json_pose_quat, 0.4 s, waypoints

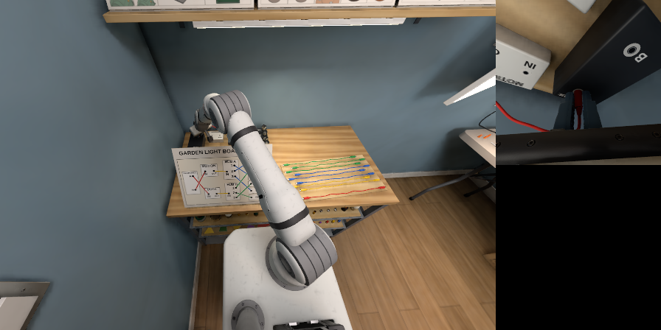R 743 379 93, 42 33 -85, -63 78 0, 10. Base. Camera -3 145 772, 59 -4 -80, -7 -100 0
{"arm": {"position": [0.743, 0.379, 0.093], "rotation": [0.262, -0.319, 0.906, 0.092], "gripper": 0.010}, "base": [0.000, 0.000, 0.000]}

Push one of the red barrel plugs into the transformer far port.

{"arm": {"position": [0.743, 0.378, 0.096], "rotation": [0.261, -0.319, 0.906, 0.093], "gripper": 0.025}}
